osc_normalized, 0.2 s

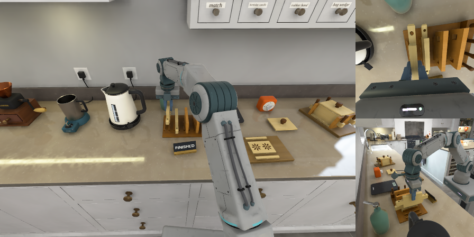R 649 252 133, 0 0 -100, 5 -100 0, 15. Base. Camera 8 157 622, 75 5 -65, 7 -100 0

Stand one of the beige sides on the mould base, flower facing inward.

[-0.044, -0.206, 0.202, 0.012, -0.003, -0.177, 1.00, 0.000, 0.000, 0.000]
